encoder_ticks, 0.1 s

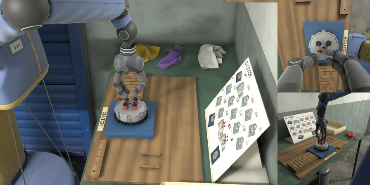R joints 125 28 -117 119 -67 22 -7, 652 -84 944, 1 0 -100, -100 -10 -1, 12, tips 0 -18 177, 15 16 178, -15 16 178. Torso joints 553. Base. Camera 1049 -1318 1805, -23 80 -56, 96 26 -3
3473,2364,712,3401,1290,2295,1966,12,0,-18,177,15,16,178,-15,16,178,553,0,0,2048

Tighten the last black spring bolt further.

3490,2355,694,3409,1309,2303,1694,12,0,-19,177,15,17,179,-15,16,178,552,0,0,2048
